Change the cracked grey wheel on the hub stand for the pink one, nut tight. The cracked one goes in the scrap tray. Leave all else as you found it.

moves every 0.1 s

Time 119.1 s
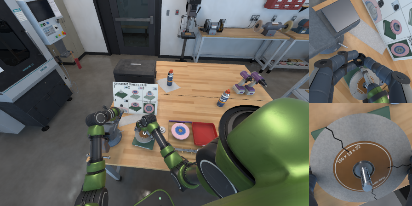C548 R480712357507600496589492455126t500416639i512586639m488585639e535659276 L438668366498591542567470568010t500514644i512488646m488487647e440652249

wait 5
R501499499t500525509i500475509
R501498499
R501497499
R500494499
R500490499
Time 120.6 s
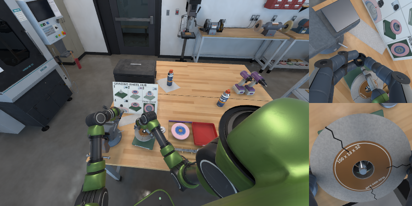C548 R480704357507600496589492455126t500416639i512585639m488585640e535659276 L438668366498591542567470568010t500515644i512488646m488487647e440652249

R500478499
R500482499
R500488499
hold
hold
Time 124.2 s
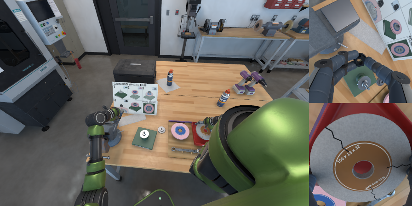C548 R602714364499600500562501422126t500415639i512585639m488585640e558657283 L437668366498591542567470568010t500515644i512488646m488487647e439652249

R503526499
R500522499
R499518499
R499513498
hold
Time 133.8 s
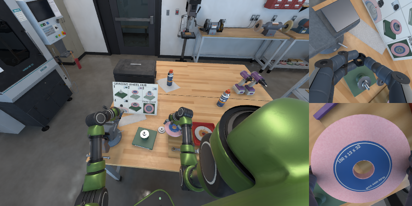C548 R536705366507600495582491444126t500416639i512585640m488585639e543660273 L438668366498591542567470568010t500515644i512488647m488487647e440652249

R451480490500496500500
R450482490500496500500
R449484490500496500500
R449487491500497500500
R448490491500497500500
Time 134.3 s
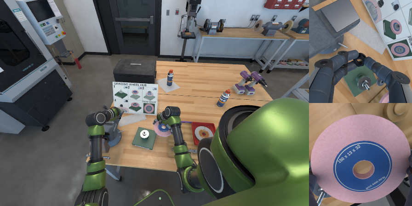C548 R517698363508600496585491448126t500416639i512585640m488585639e541660273 L438668366498591542567470568010t500515644i512488647m488487647e440652249

R448492490500497500500
R448495490500497500500
R448496490500497501500
R451498491500497501500
R454498491
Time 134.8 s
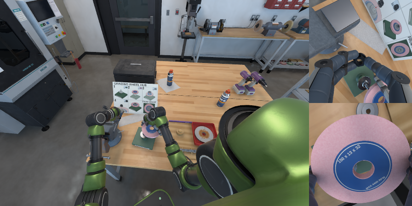C548 R492697359509600496587490453126t500416639i512585640m488585639e537660276 L438668365498591542567470568010t500515644i512488647m488487647e440652249

R461500492501498500500
R468502493501498500500
R480507495
R490509497
R497506498
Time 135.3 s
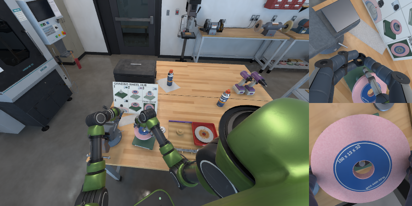C548 R480699357509600497589490455126t500416639i512585640m488585639e534659278 L438668365498591542567470568010t500515644i512488647m488487647e440652249

R500502499
hold
hold
hold
R500506498
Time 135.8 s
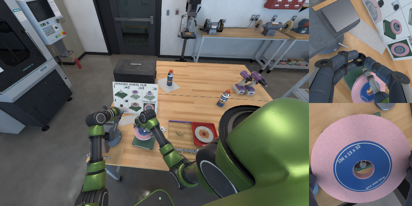C548 R480701357509600497589491455126t500416639i512585640m488585639e534659277 L438668365498591542567470568010t500515644i512488647m488487647e440652249

R500514498501500499500
R500519498
R500518498
R501514498
R501512498
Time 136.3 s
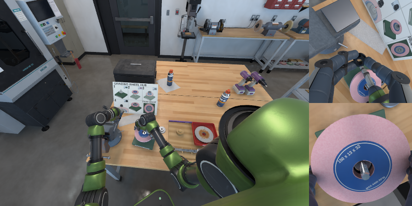C548 R480708357510599497589490455126t500416639i512585640m488585639e535659276 L438668365498591542567470568010t500515644i512488647m488487647e440652249

R500510499
R500509499
R500505499
hold
hold
R500500498t500517507i500481507m500483507
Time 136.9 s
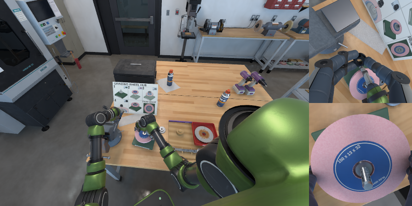C548 R480712357509600498589491454126t500415639i512585640m488585639e535659276 L438668366498591542567470568010t500515644i512488647m488487647e440652249

Rt500505503i500494503m500494503
Rt500499500i500501500m500501500
Rt500498499i500502499m500502499
Rt500498498i500503497m500503497
Rt500498498m500503497
Ri500502498
Rm500501499
R500498499t500499499i500503498m500501499
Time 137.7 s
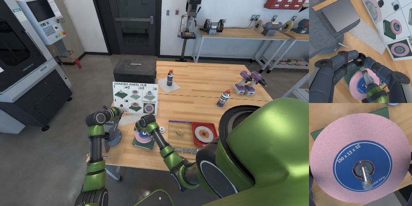C548 R480712357510599497589490455126t500411636i512589636m488589636e535659276 L438668366498591542567470568010t500515644i512488647m488487647e440652249

R500491499t500498498m500502499
R500482499501500501500t500497498
R501470499
R502462500501500502500
R508460503500500503500t500499500
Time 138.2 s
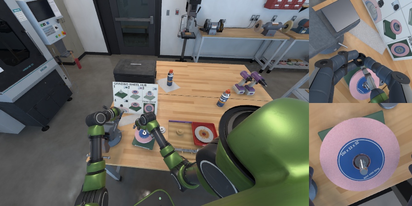C548 R480704357508600498589492454126t500408634i512592635m488591635e535659276 L438668366498591542567470568010t500515644i512488647m488487647e440652249

R515465507500500503500
R518476508500500503500
R517486508
R511493505
R506497502
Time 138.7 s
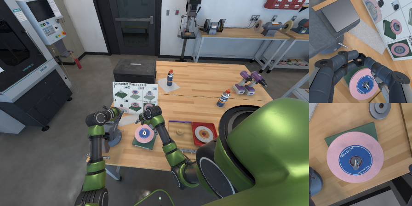C548 R486694360505600498589495454126t500407634i512592635m488591635e536659278 L438668366498591542567470568010t500515644i512488647m488487647e440652249

hold
hold
R500499498501500501500
hold
hold
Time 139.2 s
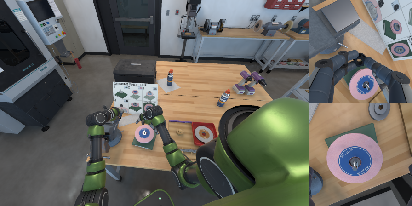C548 R487693360504600499589496454126t500407634i512592635m488591635e536659277 L438668366498591542567470568010t500515644i512488647m488487647e440652249

R500500499500500500500
Rt500502502i500498502m500498502
Rt500508506i500492506m500492506
Rt500514510i500486510m500486510
Rt500516510i500484510m500485510
Rm500488507
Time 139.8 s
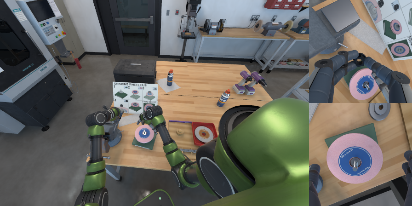C548 R487694360504600499589496454126t500416641i512583641m488583641e536659277 L438668366498591542567470568010t500515644i512488647m488487647e440652249

hold
hold
hold
R508500503t500504500i500495500m500495500
R517501508t500512500i500487500m500487500
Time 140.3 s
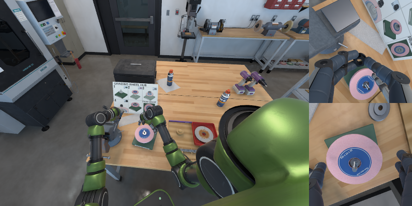C548 R488694361504600499589496454126t500427646i512571647m488571647e536659277 L438668366498591542567470568010t500515644i512488647m488487647e440652249

R530502514500500501500t500512500i500488500
R540503520500500502500t500511500i500488500m500489500
R547507523t500511500i500488500m500489500
R549512525501500502500t500511500i500488500m500488500
R544523522t500511500i500488500m500488500
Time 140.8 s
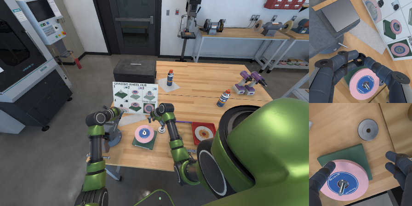C548 R504696369502600499589498455093t500444646i512554647m488554647e539659280 L438668366498591542567470568010t500515644i512488647m488487647e440652249

R537534518501500501500t500511500i500488497m500488498
R527542512t500511496i500488493m500488493
R518544508t500511492i500487487m500488488
R511538504t500512486i500488487m500488486
R506528502t500512487i500490491m500490490
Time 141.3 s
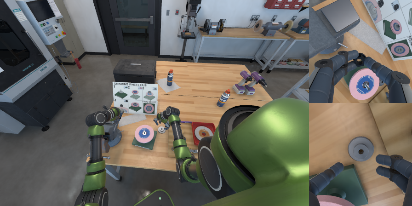C548 R515715376500600499589499455053t500463636i512532633m488533634e540659282 L438668366498591542567470568010t500515644i512488647m488487647e440652249

R503516500t500510491i500497496m500496495
Rt500504495i500498498m500497498
R500501499t500502498i500498499
Rt500501499
Rt500501500i500499500m500499500
R500500499
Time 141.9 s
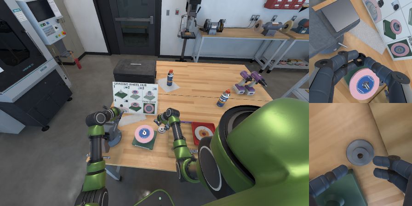C548 R516718376501600499589499455041t500470629i512528631m488529630e541659282 L438668366498591542567470568010t500515644i512488647m488487647e440652249

R500508499
R500517499
R500524499
R500526500
R500523500
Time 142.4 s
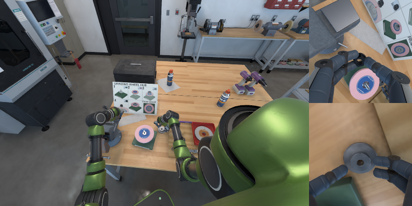C548 R516726376501600499589499455041t500471629i512528631m488528631e540659283 L438668366498591542567470568010t500515644i512488647m488487647e440652249

R500518499
R500510499
hold
hold
Rt500503501i500496500m500496500
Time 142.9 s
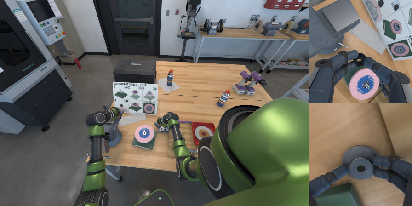C548 R516729377500600500589500455040t500471629i512528631m488528631e541658284 L438668366498591542567470568010t500515644i512488647m488487647e440652250

Rt500504501i500495500m500495500
Ri500495500m500495500
Rt500504501i500495500m500495500
Rt500504501i500500499m500501500
Rt500502499i500498499m500498499
Rt500506497i500495498m500495498
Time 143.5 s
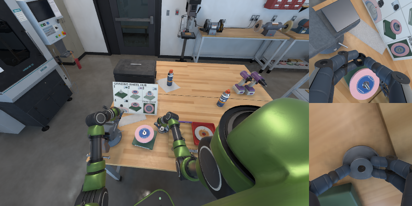C548 R516729377500600500589500455032t500475629i512525631m488525631e541658284 L438668366498591542567470568010t500515644i512488647m488487647e440652250

Rt500510494i500491496m500491496
Rt500511494i500490496m500491496
Rt500511495m500491496
R501498498m500491497
R500495498
R500491498
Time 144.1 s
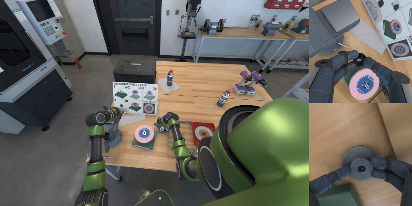C548 R516729376501600499589499455030t500477628i512523630m488523630e540658284 L438668366498591542567470568010t500515644i512488647m488487647e440652249

R500486499
R500482499
R500480499
R500483498
R500489498
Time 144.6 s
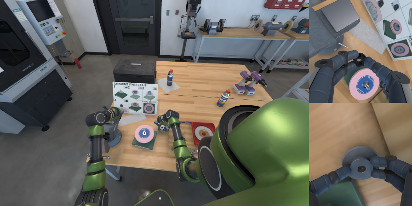C548 R516723376501600500589499455030t500477628i512523630m488523630e541659282 L438668365498591542567470568010t500515644i512488647m488487647e440652249

hold
R499497499
hold
hold
R498489498
R496478497
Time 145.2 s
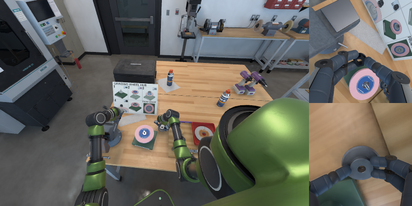C548 R516721376501600500589499455030t500477628i512523630m488523630e541659282 L438668365498591542567470568010t500515644i512488647m488487647e440652249

R493463495
R491452493
R487445491
R482445488
R471453483500500499500t500509496m500490495
